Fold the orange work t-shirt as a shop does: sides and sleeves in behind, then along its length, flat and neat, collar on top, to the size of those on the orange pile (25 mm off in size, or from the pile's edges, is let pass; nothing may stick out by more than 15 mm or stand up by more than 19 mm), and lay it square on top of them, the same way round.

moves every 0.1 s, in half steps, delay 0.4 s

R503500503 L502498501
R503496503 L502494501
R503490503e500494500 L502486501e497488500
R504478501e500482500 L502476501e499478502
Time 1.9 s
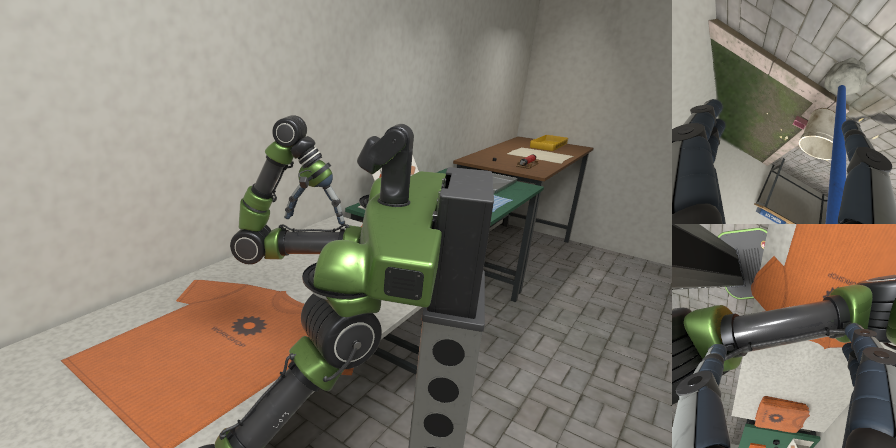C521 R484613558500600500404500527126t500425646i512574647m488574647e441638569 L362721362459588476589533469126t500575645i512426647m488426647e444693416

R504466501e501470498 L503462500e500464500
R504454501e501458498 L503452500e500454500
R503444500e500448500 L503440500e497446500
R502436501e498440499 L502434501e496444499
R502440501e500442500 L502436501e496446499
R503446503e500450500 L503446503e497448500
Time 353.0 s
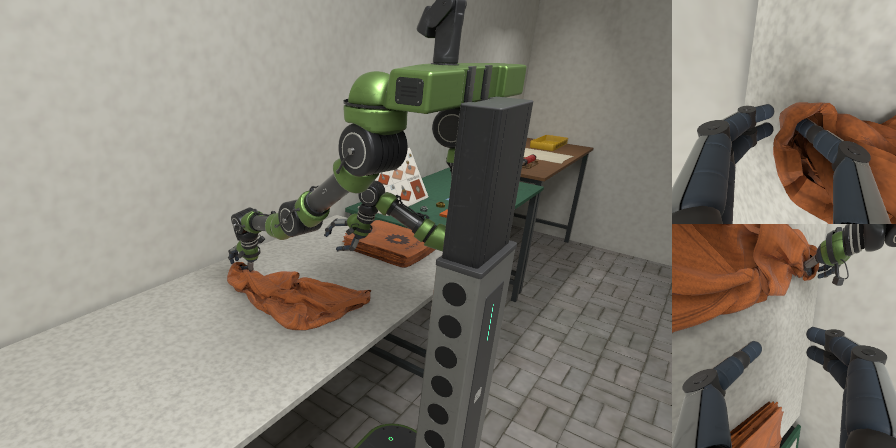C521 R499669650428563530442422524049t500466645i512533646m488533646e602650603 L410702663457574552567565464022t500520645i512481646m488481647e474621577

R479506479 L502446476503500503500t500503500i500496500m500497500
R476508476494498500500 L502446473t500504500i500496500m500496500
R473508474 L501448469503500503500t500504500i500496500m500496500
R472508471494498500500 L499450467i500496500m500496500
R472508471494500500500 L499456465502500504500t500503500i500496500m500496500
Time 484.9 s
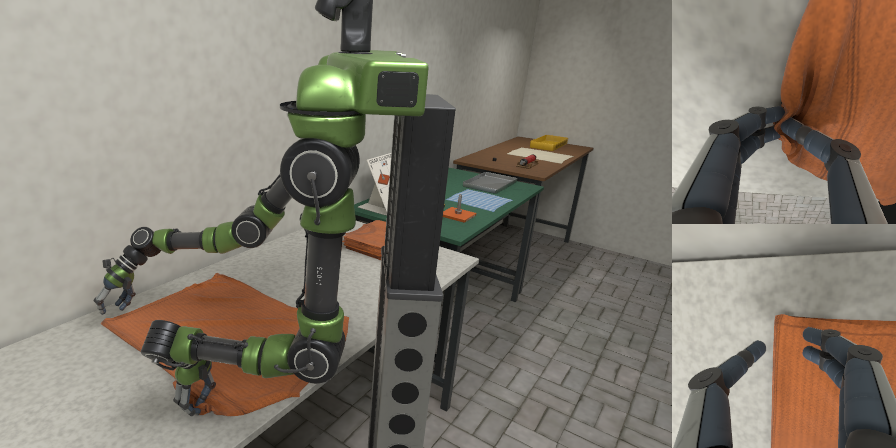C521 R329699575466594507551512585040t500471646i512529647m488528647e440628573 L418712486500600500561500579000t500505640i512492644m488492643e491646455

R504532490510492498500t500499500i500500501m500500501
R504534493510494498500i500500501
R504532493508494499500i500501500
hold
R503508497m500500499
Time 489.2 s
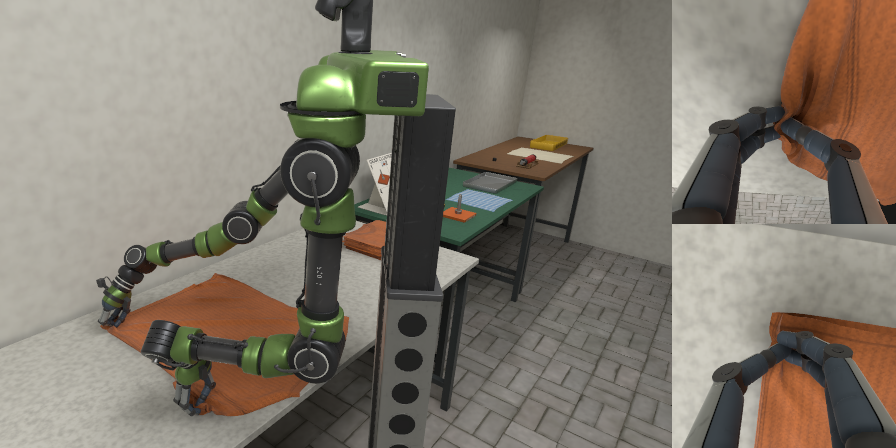C521 R329710571466592518542498591000t500499640i512502642m488507644e435624570 L418712486500600500561500579000t500505640i512492644m488492643e491646455

R508472507492500503500 L514456512501494511500
R511472509492500503500 L515456516501494511500
R511470512492500503500 L518456519501492511500
R514474515492500503500 L520456523501492511500
R514474515492500503500 L523458525501494508500
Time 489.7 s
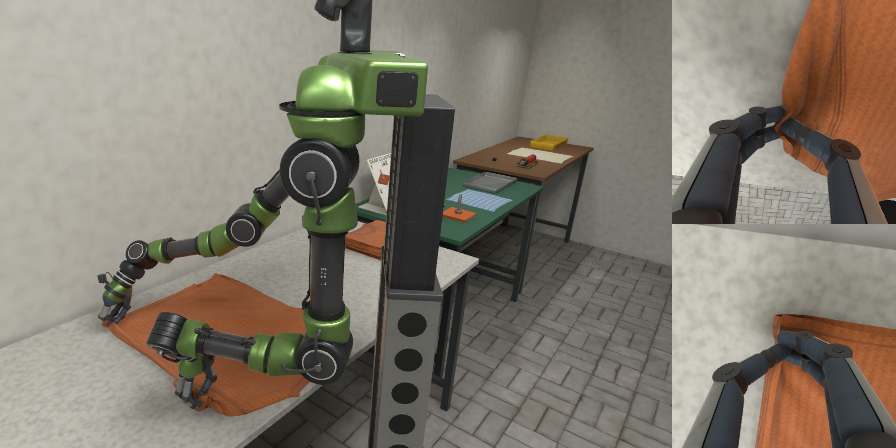C521 R330707571465593513542503591000t500499640i512502642m488507644e439627571 L419705487494600500557503582000t500505640i512493644m488492643e497645453

R515476516492500503500 L523462528501494508500
R514478517492500503500 L523466528501494508500
R514480517492500503500 L523470528501494508500
R513484516 L525474527
R514488515495500503500 L523478525500496506500
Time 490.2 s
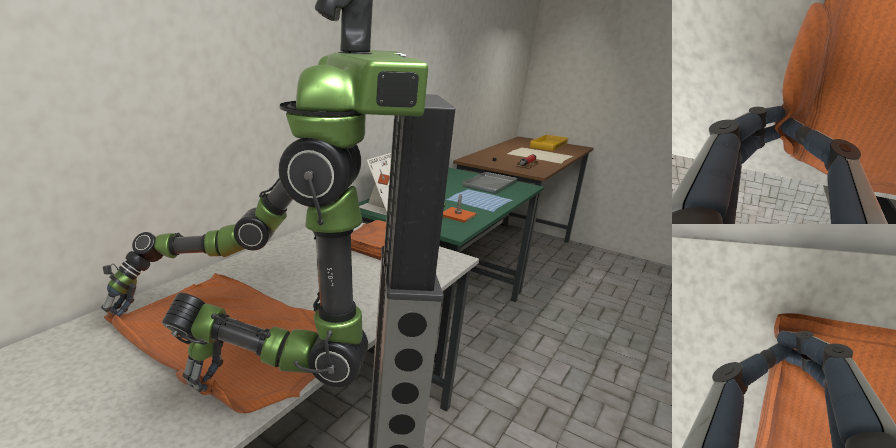C521 R332702574463593508542509590000t500499640i512502642m488507644e443629573 L422697491487599500553507584000t500505640i512493644m488492643e503645451

R512488513 L520482523
R509492508496500502500 L514488515500498503500
hold
L504498501
hold
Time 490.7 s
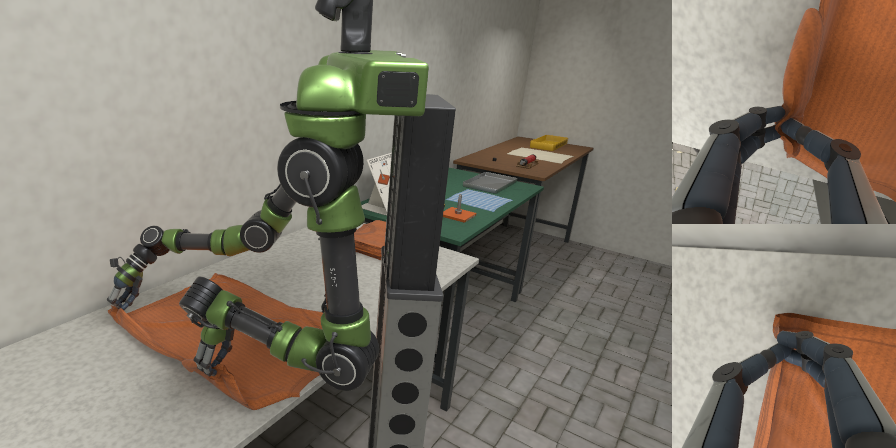C521 R334698577461592503542514590000t500499640i512502642m488507644e447632575 L426691497482598499550510586000t500505640i512493644m488492643e507644448

hold
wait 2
R506494505499500502500 L508494509500500503500
R509492511496500502500 L514488517499498504500
R513490516 L522482527498498506500
R514488517493502502500 L526482531
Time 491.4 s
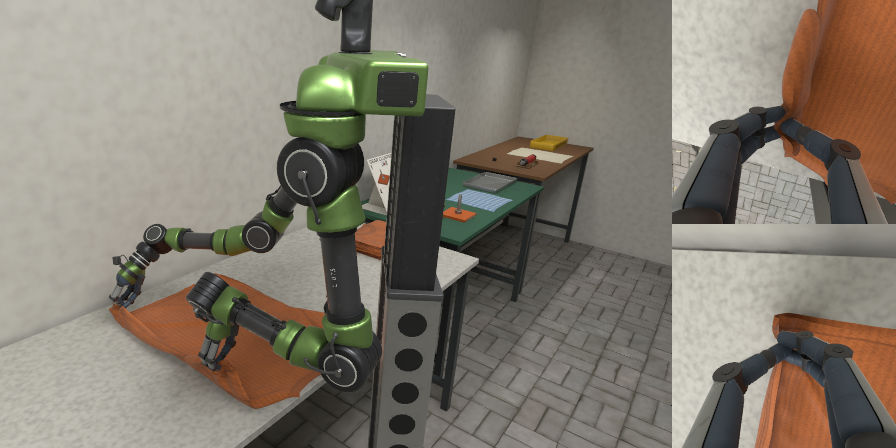C521 R335697578460592502541516590000t500499640i512502642m488507644e448632575 L428689499481598499549510587000t500505640i512493644m488492643e508644447

R517488520493502502500 L528484532499498504500
R519490521493502502500 L531486535499498504500
R520492523493500502500m500480489 L531488537498498506500
R520494523492500503500 L534490540496498505500
R520496525492500503500 L534492543496498505500
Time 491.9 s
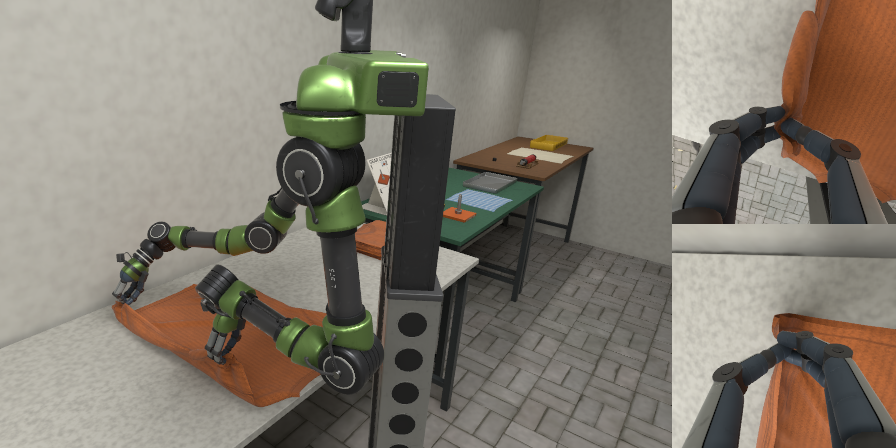C521 R337696581460591499542519589000t500499640i512502642m488507644e449633576 L431687503478597498548513587000t500505640i512493644m488492643e508644445

R520496525492500503500 L536496544
R522498527492500503500 L537498546497500503500
R522500527492500503500 L537502546495500503500
R522502527492500503500 L537504546493500502500
R523504525492500503500 L537508546493500502500
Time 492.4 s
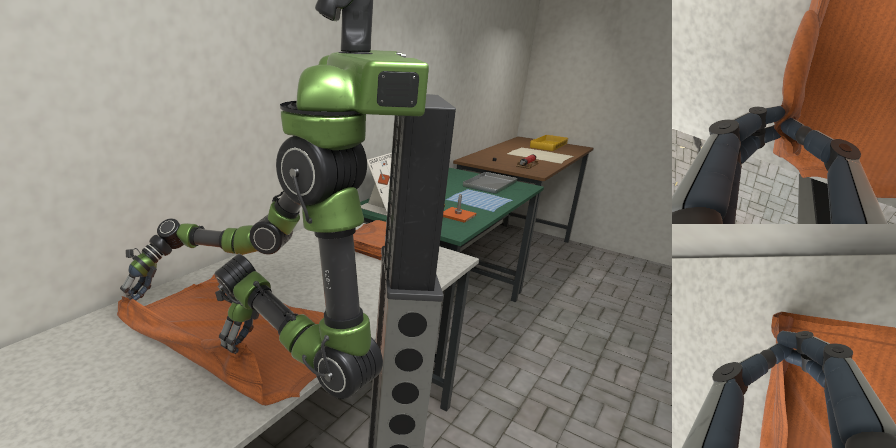C521 R341695586458590494542525587000t500499640i512502642m488507644e453635578 L437685511475597495546517587000t500505640i512493644m488492643e506643441

R523506525490500502500 L537512546493502502500
R523510525490502502500 L536516544492502501500
R520510525490502502500 L534520543493504499500
R519514524492502503500 L533524542491504498500
R519514521492500503500 L531528537491504498500
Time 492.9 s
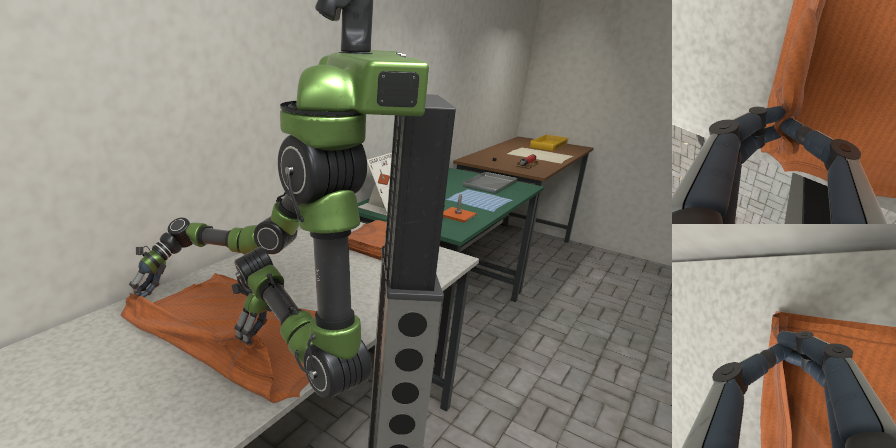C521 R345695592456589488541532585000t500499640i512502642m488507644e456636581 L446686522473596490545522586000t500505640i512493644m488492643e500644442

R517516520492500503500 L528530535491504498500
R517518517490500502500 L526532531490504496500
R514518517490500502500 L523534528490504496500
R512520513492500501500 L522534524490506496500
R511520512493500502500 L517534520490506496500
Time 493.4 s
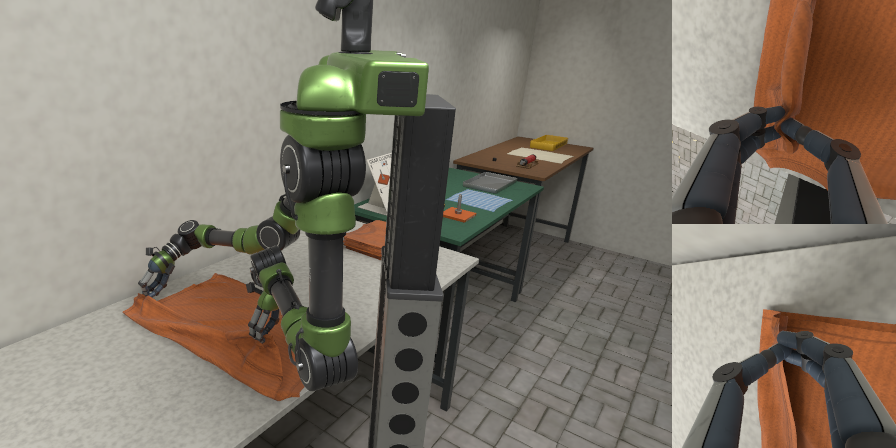C521 R349698597454587483541538583000t500499640i512502642m488507644e457636583 L451690530473595485548527584000t500505640i512493644m488492643e496645446

R509520508493502502500 L515534516490506496500
R508516507493502502500 L512532513491504498500
R506510502 L509522508494502498500
R504504501
hold
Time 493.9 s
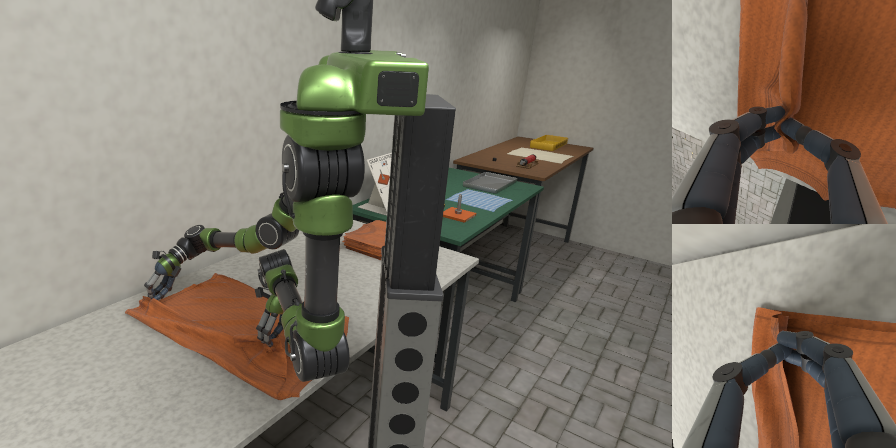C521 R351703600453585477541544580000t500499640i512502642m488507644e456635586 L456698536474594478551532580000t500505640i512493644m488492643e492646453

hold
hold
hold
hold
R501498496
hold
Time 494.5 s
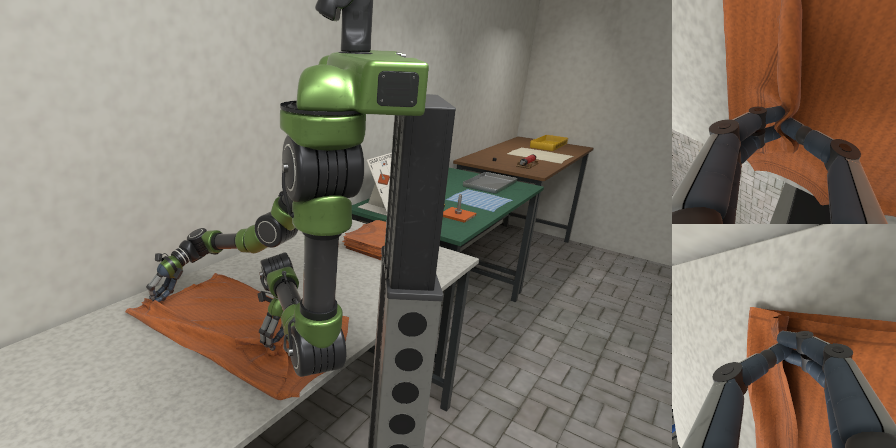C521 R352705601452584475541546579000t500499640i512502642m488507644e456634588 L457701537475594475553534578000t500505640i512493644m488492643e491646456

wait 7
L501498496
R501498498499498502500 L497492492
L492484485
L489480480502500501500
L487482478
R501498498 L487484478
